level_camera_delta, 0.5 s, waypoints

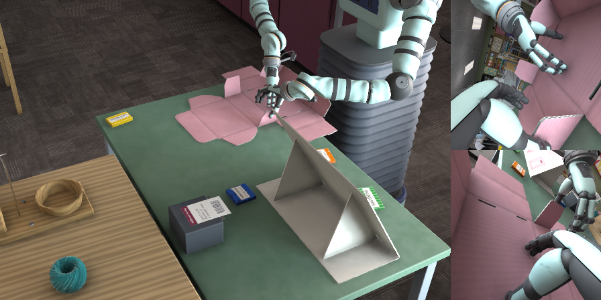R 171 1086 1800, 0 100 0, -15 0 -99, 81, tips 13 -8 104, 18 87 105, 4 86 105. L 136 1038 1656, -45 89 1, 48 25 -84, 62, tips 12 -3 105, 18 -77 105, 3 -78 105. Base. Camera 1901, 0 59 81, 100 0 0

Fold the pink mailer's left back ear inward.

R499508501504500499500t500500500i500499501m498507500 L470520548481500492487t500496500i500506500m500507500 B500500500
